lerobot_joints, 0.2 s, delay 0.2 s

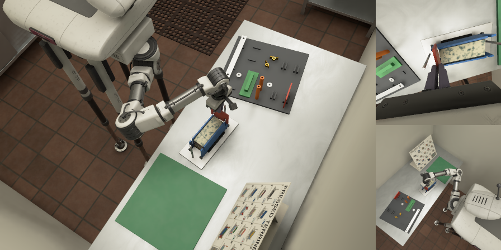R joints 67 103 -70 122 111 -99 -113, 616 -20 169, 1 0 -100, -13 -99 -1, 5. Torso joints 628. Base. Camera 964 -615 1416, -30 33 -89, 85 53 -9
{"j1.pos": 67.1, "j2.pos": 102.6, "j3.pos": -69.7, "j4.pos": 122.4, "j5.pos": 111.4, "j6.pos": -99.2, "j7.pos": -113.2, "grip.pos": 4, "t1.pos": 627.7, "forward.pos": 0.0, "left.pos": 0.0, "turn_left.pos": 0.0}

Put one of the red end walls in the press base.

{"j1.pos": 67.4, "j2.pos": 102.3, "j3.pos": -70.9, "j4.pos": 123.2, "j5.pos": 110.6, "j6.pos": -98.1, "j7.pos": -113.2, "grip.pos": 0, "t1.pos": 626.3, "forward.pos": -0.1, "left.pos": 0.0, "turn_left.pos": 0.0}
